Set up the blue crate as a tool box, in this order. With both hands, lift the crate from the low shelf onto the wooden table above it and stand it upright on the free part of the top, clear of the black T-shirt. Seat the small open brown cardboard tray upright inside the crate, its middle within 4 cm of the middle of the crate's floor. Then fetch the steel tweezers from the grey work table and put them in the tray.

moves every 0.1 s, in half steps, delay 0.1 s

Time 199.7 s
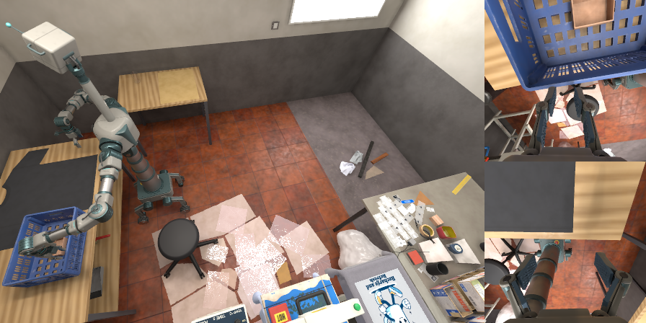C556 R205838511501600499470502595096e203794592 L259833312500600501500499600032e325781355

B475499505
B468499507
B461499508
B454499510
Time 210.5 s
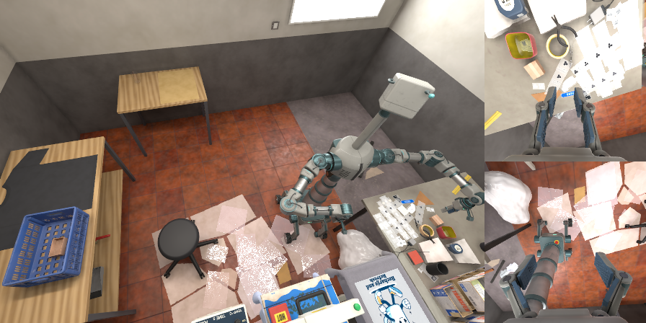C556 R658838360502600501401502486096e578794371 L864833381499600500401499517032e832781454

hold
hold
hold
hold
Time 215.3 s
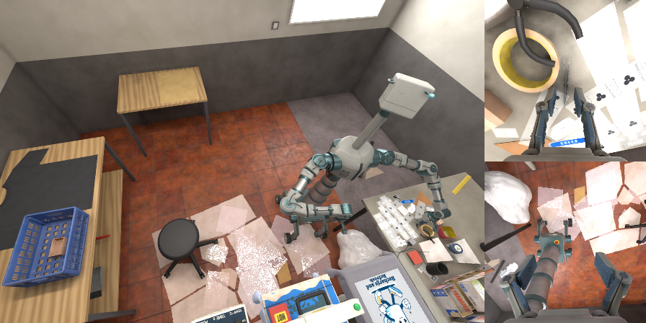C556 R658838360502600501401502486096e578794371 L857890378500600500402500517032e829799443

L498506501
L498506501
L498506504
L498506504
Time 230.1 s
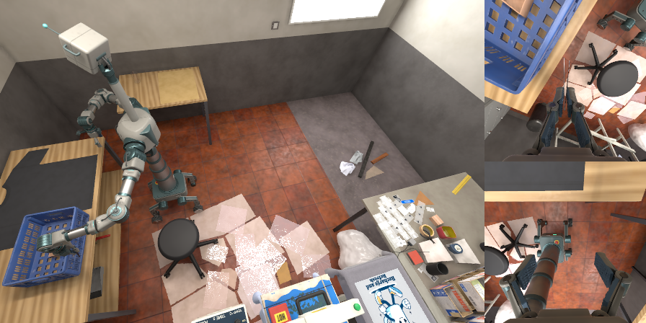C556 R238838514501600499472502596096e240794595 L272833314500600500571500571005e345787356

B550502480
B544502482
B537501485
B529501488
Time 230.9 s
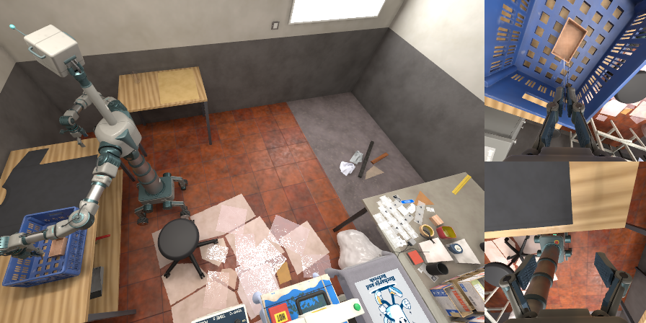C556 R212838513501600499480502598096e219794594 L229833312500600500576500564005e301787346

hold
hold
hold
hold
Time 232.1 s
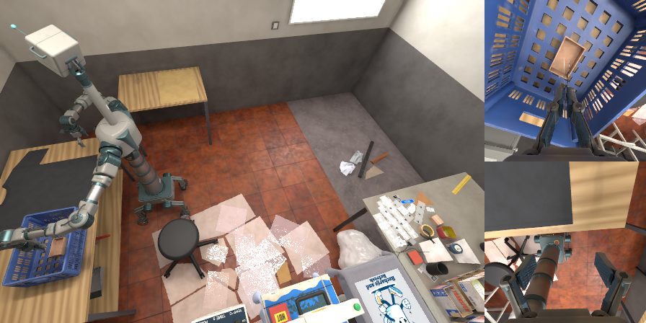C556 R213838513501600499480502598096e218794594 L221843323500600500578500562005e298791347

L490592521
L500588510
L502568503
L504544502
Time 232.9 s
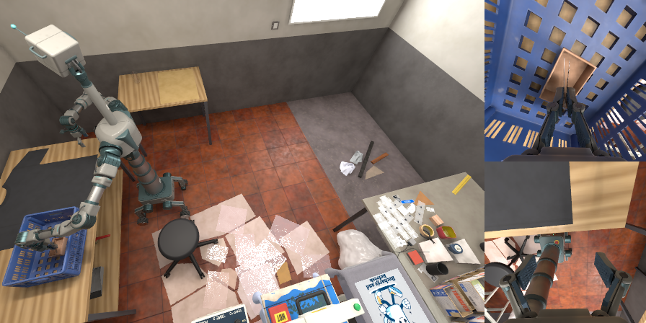C556 R213838513501600499480502598096e218794593 L219867326500600500579500562005e294800350

L501508502500502500500
L501522502
L501532502500502500500
L501536502
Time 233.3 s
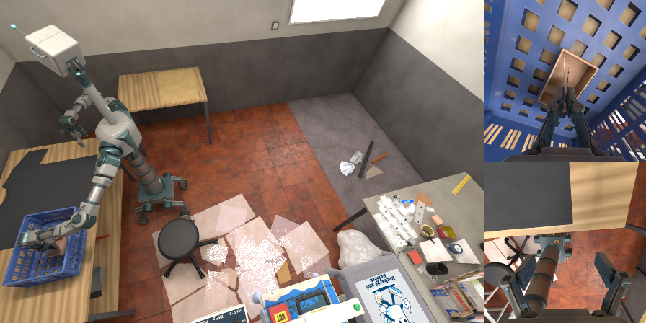C556 R213838513501600499480502598096e218794593 L219871326500600500579500561005e294801350

L502532503
L502522503
L504516502498500501500
L504510502
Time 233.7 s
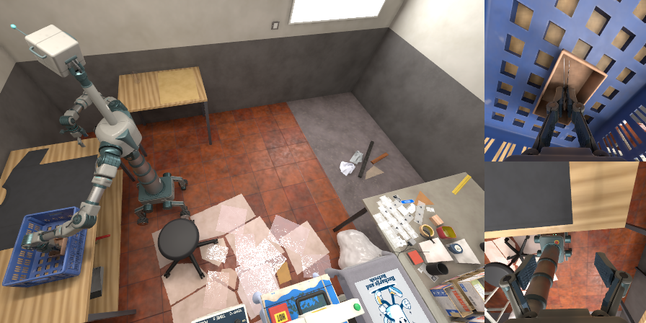C556 R213838513501600499480502598096e218794593 L219878326500600500580500561005e292804351

L502504503
hold
hold
L501500502500500500514
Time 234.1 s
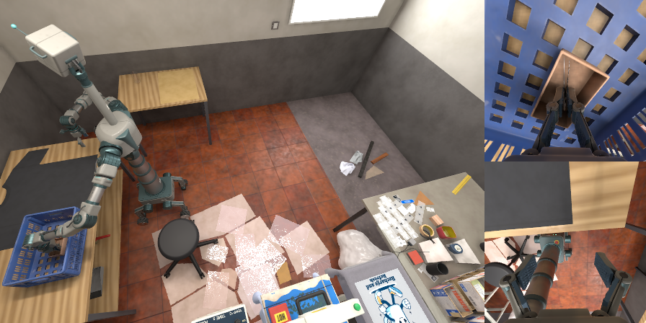C556 R213838513501600498480502598096e218794593 L219879326500600500580501561005e292805351

L501500502500500500508
hold
hold
L502492503
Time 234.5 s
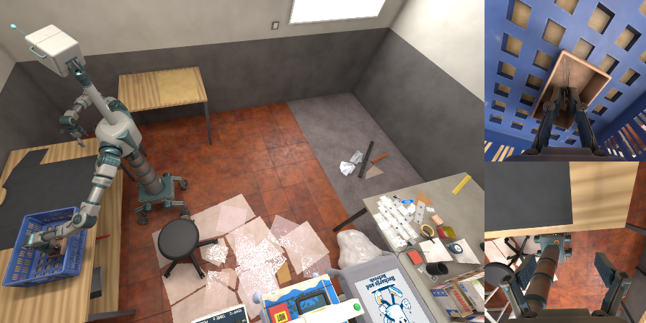C556 R213838513501600499480502598096e218794593 L219879326500600500580500561014e292805351

L502470503e499484496
L501444502
L500416500
L499398503502500499540
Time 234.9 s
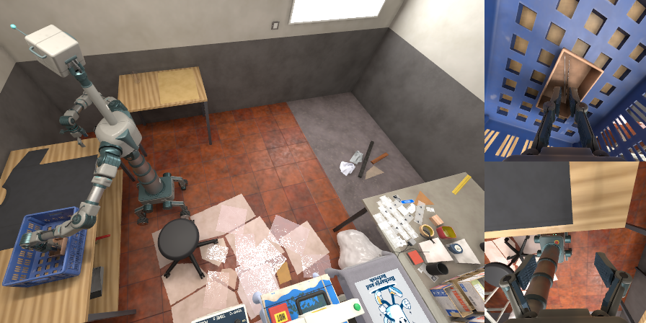C556 R213838513501600499480502598096e218794593 L219872326500600500580501561014e293802350

L501386502502500499540
L501384502500500500540
L501388502500500500533
L499396503
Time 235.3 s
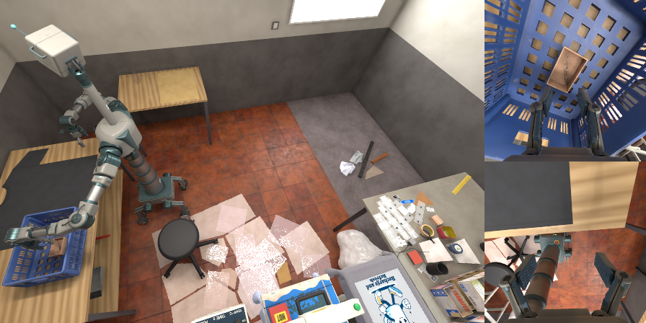C556 R213838513501600499480502598096e218794593 L219848326499600500580501560055e296794348

L501418504
L502442503
L501468502
hold
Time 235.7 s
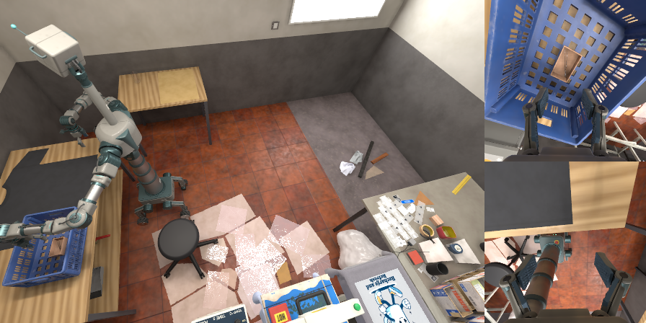C556 R213838513501600499480502598096e218794593 L219833326499600500580500561059e295790348

hold
hold
hold
hold
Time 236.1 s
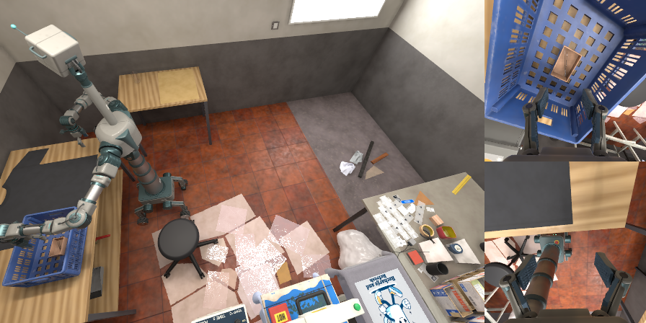C556 R213838513501600499480502598096e218794593 L219833326500600500580500561059e295790348

hold
hold
hold
hold
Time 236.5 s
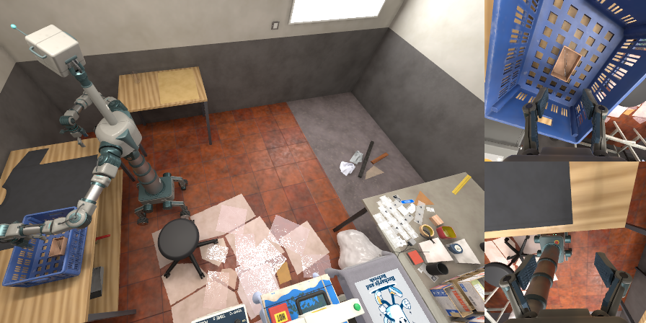C556 R213838513501600499480502598096e218794593 L219833326500600500580500561059e295790348

hold
hold
hold
hold
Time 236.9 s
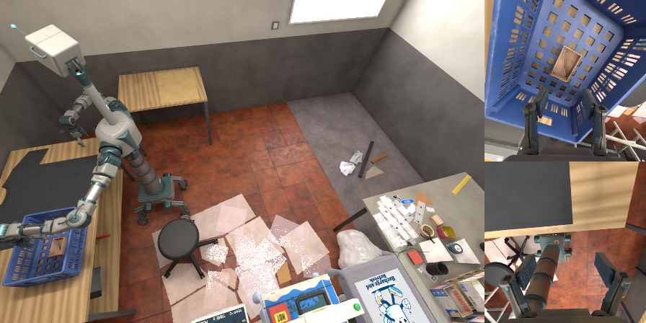C556 R213838513501600499480502598096e218794593 L219833326500600500580500561059e295790348

hold
hold
hold
hold
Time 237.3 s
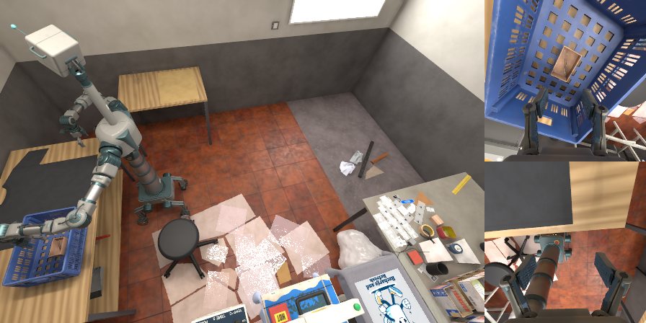C556 R213838513501600499480502598096e218794593 L219833326500600500580500561059e295790348

done
